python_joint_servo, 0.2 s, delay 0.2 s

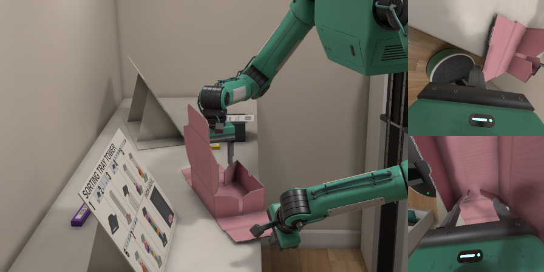R joints 27 24 -51 102 36 -100 -39, 486 -116 83, 0 0 -100, 100 1 0, 80. L joints 7 43 -35 89 83 -61 8, 446 247 -6, 0 -65 -76, 1 -76 65, 0. Torso joints 811. Base. Camera 1017 1600 812, -26 -90 -34, -96 29 -3
right.servo_j([0.471, 0.423, -0.891, 1.777, 0.635, -1.738, -0.674])
right.gripper.move(0.080)
left.servo_j([0.122, 0.758, -0.603, 1.562, 1.452, -1.063, 0.145])
left.gripper.move(0.000)
torso.move(0.811)
base.move(0.000, 0.000, 0.000)

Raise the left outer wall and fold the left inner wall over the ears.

right.servo_j([0.468, 0.422, -0.893, 1.761, 0.636, -1.732, -0.677])
right.gripper.move(0.081)
left.servo_j([0.184, 0.767, -0.598, 1.603, 1.451, -1.119, 0.219])
